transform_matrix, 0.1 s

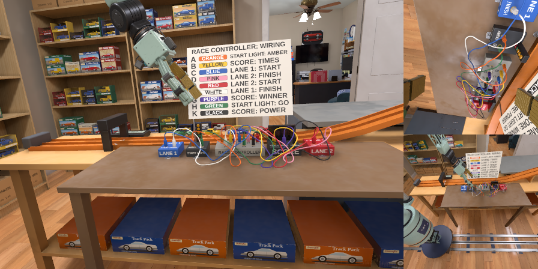R 612 465 220, 57 0 -82, -1 100 -1, 176. Base. Camera 758 -313 303, -16 95 -25, 99 15 -7
matrix: -0.819 -0.013 0.574 0.612 -0.015 1.000 0.001 0.465 -0.574 -0.008 -0.819 0.220; gripper: 0.176
base: 0.000 0.000 0.000

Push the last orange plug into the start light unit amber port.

done
